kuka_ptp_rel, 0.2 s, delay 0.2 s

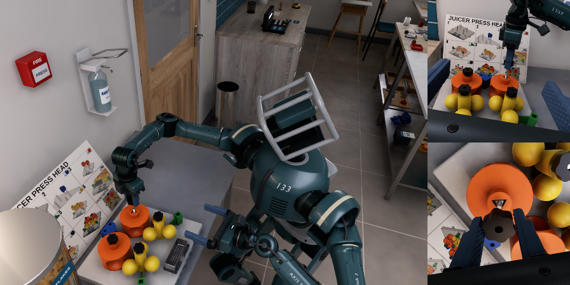R joints 98 50 -84 88 -85 104 -157, 500 -289 183, -2 -2 -100, -28 96 -1, 35. L joints 76 54 -70 138 36 -27 -130, 400 -3 301, 48 -87 -7, -87 -48 -7, 110. Torso joints 318. Base. Camera 741 500 1078, -47 -63 -62, -82 57 4

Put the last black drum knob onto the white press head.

R: PTP_REL {A1 -1.25, A2 0.35, A3 -0.33, A4 0.58, A5 -0.74, A6 -1.34, A7 -2.00}
R: GRIP(0.0)
